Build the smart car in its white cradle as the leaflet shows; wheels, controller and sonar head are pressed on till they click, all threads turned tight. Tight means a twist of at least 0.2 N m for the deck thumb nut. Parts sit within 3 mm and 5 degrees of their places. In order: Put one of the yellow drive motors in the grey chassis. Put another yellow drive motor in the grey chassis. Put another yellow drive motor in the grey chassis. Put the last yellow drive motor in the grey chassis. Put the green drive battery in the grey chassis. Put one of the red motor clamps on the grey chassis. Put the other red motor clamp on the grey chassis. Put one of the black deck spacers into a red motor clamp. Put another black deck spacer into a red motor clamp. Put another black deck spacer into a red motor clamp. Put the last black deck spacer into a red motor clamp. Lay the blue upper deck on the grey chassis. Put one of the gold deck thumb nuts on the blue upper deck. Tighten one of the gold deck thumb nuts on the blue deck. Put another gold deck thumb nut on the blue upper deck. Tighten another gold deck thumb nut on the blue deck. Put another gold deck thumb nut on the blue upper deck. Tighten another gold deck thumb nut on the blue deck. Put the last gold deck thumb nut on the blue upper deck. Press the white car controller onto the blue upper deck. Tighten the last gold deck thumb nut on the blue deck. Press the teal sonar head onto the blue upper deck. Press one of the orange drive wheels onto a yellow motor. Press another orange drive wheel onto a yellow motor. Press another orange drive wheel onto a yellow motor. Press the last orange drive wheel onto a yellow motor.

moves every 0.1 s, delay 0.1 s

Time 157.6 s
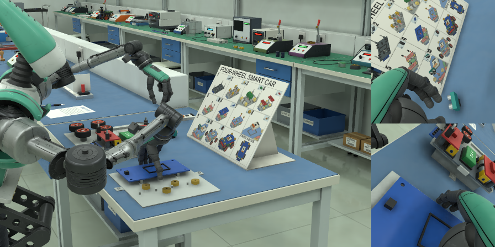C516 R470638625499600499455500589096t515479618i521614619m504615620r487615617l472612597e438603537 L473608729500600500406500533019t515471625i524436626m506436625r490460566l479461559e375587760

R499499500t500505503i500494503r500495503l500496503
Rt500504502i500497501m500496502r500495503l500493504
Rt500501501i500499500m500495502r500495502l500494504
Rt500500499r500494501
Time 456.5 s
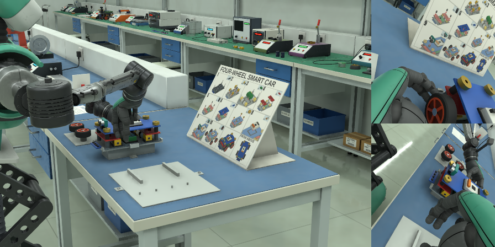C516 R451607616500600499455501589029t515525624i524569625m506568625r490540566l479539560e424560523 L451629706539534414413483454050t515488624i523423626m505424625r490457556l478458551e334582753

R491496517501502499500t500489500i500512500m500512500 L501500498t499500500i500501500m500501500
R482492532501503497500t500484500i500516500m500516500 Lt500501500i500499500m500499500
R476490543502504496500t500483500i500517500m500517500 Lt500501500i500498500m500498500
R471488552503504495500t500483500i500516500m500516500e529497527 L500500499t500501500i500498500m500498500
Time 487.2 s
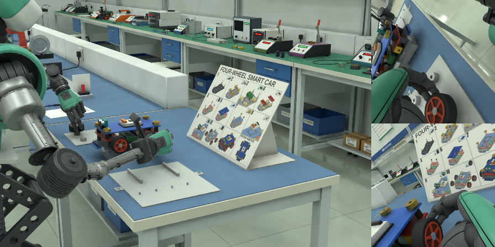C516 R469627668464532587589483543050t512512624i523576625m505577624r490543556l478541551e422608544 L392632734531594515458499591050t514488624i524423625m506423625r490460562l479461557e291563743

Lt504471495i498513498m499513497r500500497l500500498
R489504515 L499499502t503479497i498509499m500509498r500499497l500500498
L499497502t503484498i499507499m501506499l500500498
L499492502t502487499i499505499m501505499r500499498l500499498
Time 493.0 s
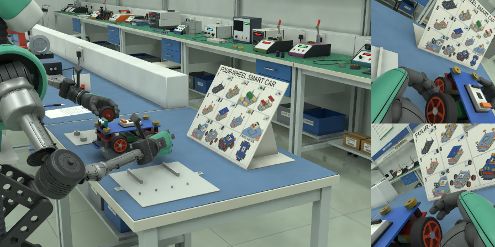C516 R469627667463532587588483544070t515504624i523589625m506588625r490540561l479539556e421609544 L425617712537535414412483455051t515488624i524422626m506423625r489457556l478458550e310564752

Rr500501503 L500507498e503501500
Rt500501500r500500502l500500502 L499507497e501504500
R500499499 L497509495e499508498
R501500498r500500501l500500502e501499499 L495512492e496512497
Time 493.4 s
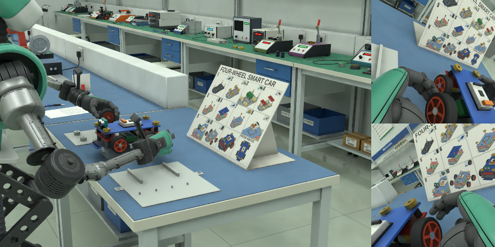C516 R469627667463532587588483544067t515506624i523588625m506588625r490540565l478539558e420609544 L425619712536535414412483456051t515488624i524422626m506423625r489457556l478458550e310565753

R502501497r500500501e499499498 L494513490499499500500e495513497
R502498496l501500501 L494511490e493511496
R500500496 L492515488
R501500496 L492515488
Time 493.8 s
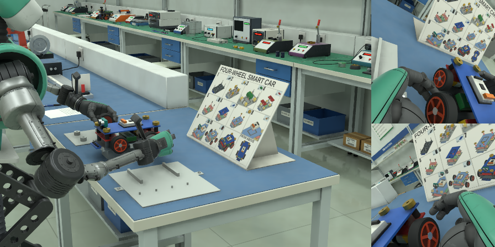C516 R469627666463532587588483544067t515506624i523587625m506588625r490540566l479539560e420608543 L424623708536535414412482456051t515488624i524422626m506423625r489457556l478458550e309568752

R503500494 L495511487
R507500487 L501509482
R505500481 L503508477
R496500479 L505504481
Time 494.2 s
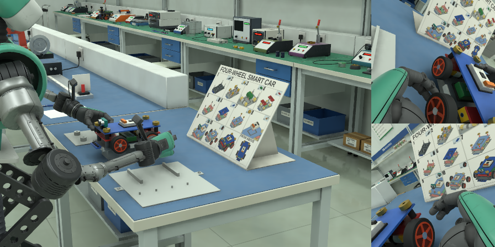C516 R471627662463532587588483544067t515506624i523587625m506588625r490540566l479539560e419609542 L422628702536535414412482456051t515488624i524422626m506423625r489457556l478458550e309573751

R484500480 L504500488
R472500481500500499500 L502499495
R465500481 L500500498501500500500
R462499481
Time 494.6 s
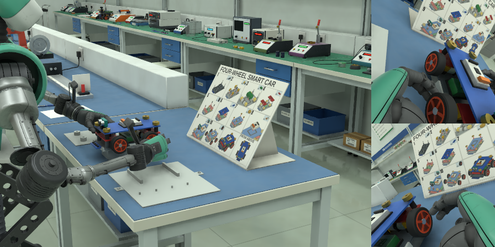C516 R464627654464533587588483543067t515506624i523587625m506588625r490540566l479539560e412607536 L424628697537535414412482456051t515488624i524422626m506423625r489457556l478458550e311575751

R464499482499500500500e475487478
R467500486e477488482
R473500493500500500500e483492488
R481500503
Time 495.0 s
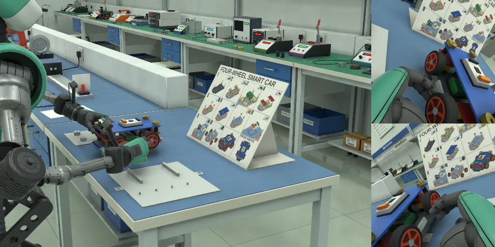C516 R450627647464534587589483543067t515506624i523587625m506588625r490540566l479539560e401602527 L423629697537536414412483455051t515488624i524422626m506423625r489457556l478458550e311575751

R488500510
R492500514500500500500
R494500513
R495499510 L500499500
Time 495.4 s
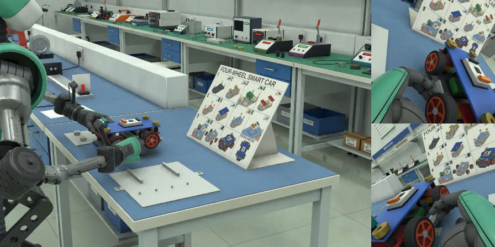C516 R445627652465533587589483542067t515506624i523587625m506588625r490540566l479539560e401601526 L423629697537536414412483455051t515488624i524422626m506423625r489457556l478458550e311575751

R496499506
R497500504
R499500503
Lt503475496m499511497
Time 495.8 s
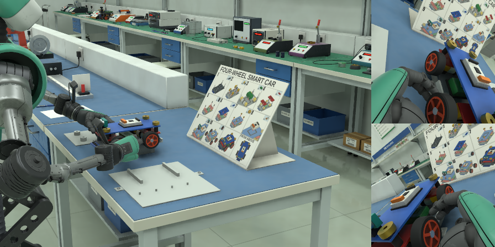C516 R443627654465533587589483543067t515506624i523587625m506588625r490540566l479539560e404601527 L423629697537536414412483455051t515488624i524422626m506423625r489457556l478458550e311575751

hold
hold
Rt500505500i500496500m500496500
Rt500506500i500495500m500495500
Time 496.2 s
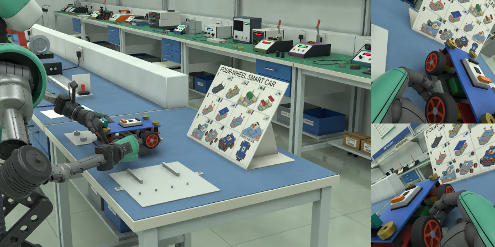C516 R443627654465533587589483543066t515506624i523587625m506587625r490540566l479539560e404601527 L423629697537536414412483455051t515488624i524422626m505423625r489457556l478458550e311575751

Ri500495500m500495500 Lt502474495i499513498
Rt500505500i500495500m500495500 Lm500511497
Rt500504500i500495500m500495500
Rt500500501i501500500m500499500
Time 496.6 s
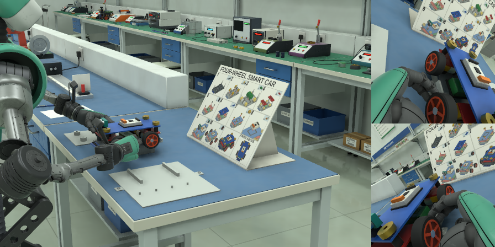C516 R443627654465533587589483543055t515512624i523581625m506581625r490540566l479539560e404601527 L423629697537536414412483455051t515488624i524422626m505423625r489457556l478458550e311575751

Rt501519498i500492499m500492498r500500498l500500499 Lt501476496i499512498
Rt503538490i499483497m499483495r500500497l500500497
Rt505550481i498475494m499476492r500500497 Lt501477497m501510498
Rt505548482r500500497l501500497 Lt501478497
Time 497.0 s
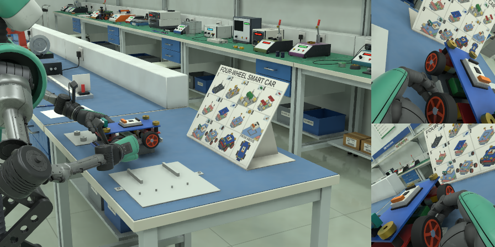C516 R443627654464533587589483543051t515515624i524580625m506580625r490540564l479539558e404601527 L423629697537536414412483455051t515488624i524422626m505423625r489457556l478458550e311575751

R501500499t505549480i497472493m500473491r500500497
R501500498r500500497l501501498 Li499511499
R501500498r500500497l500500498
R502500497
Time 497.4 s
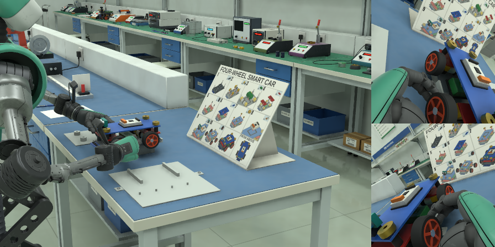C516 R443627654464533587589483543050t515515624i524580625m507580625r490540560l479540555e404601527 L423629697537536414412483455051t515488624i524422626m506423626r489457556l478458550e311575751

Rr500501497l500500498
hold
Lt501479497m500510498
Rr499501499l500501499 Li498510498
Lt501480497m500509498
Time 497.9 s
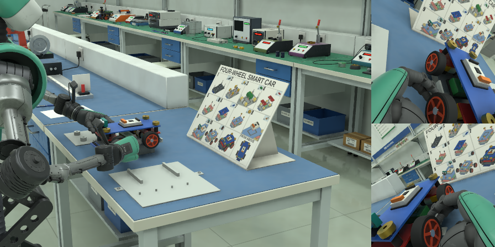C516 R443627654464533587589483543050t515515624i525580625m507580625r490541557l479540552e403601527 L423629698537536414412483455051t515488624i524422626m506423626r489457556l478458550e311575751

R501499499t502527494i498486498m499486497 L501500498499499500500
R500499500t499500500i500499500m500499500r501499500l500499501 L501501497
R499500501t500499500i500501500m500501500 L501502496498498499500t502477496i499512498m500511497
R499500501t500499500i500502500m501502500 L501502496t502475496
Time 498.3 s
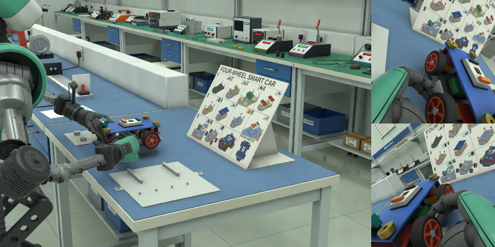C516 R443627654465533587589483543052t515513624i524580625m506580625r490541557l478541552e404601527 L424629697537535414413482455051t515488624i524422625m506423626r489457556l478458550e311576751

Rt501500500i500502500m500502500 L501502496m499512497
Rt500499500i500503500m500502500 L502499496
R502500497t500491499i500508500m500508500r500499502l501500502 L502500496499500500500
R504500491t500492500i499508500m500509500r499501505 L502500496
